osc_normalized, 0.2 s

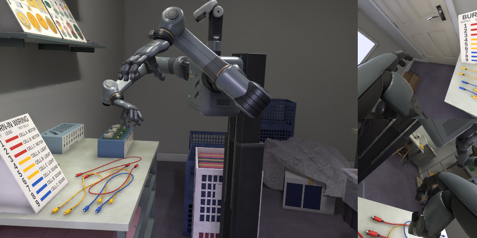R 392 -86 997, -2 34 -94, -76 61 24, 11, tips 17 28 108, 26 66 109, 6 44 75, -13 40 66. L 402 421 1235, 2 0 -100, -79 -62 -1, 96, tips 17 37 106, 32 -130 106, 6 -131 107, -21 -131 103. Base. Camera 545 1574 1307, -22 -96 -16, -98 21 4

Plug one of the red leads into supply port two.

[-0.002, -0.080, -0.097, -0.330, 0.011, 0.326, 0.77, 0.000, 0.000, 0.000, 0.000, 0.000, 0.000, 0.000, 0.000, 0.000, 0.000, 0.000, 0.000, 0.000, 0.000, 0.000, 0.000, 0.000, 0.000, -1.00, 0.000, 0.000, 0.000, 0.000, 0.000, 0.000, 0.000, 0.000, 0.000, 0.000, 0.000, 0.000, 0.000, 0.000, 0.000]
